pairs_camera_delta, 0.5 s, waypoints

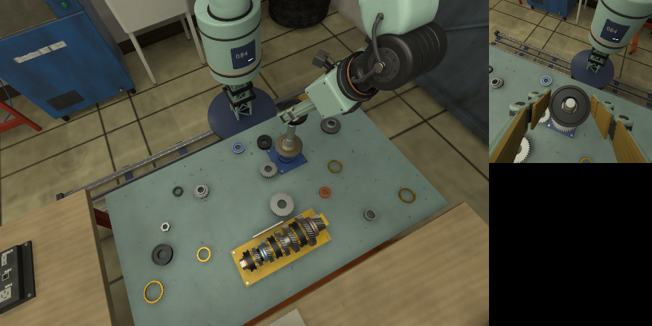R 149 -162 696, -29 1 96, 74 -63 24, 81. Camera 1618, -7 -43 -90

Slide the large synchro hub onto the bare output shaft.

position x=+9 y=+51 z=+105 rotation rx=-0.4 ry=+0.2 rz=-0.2 grip=-11
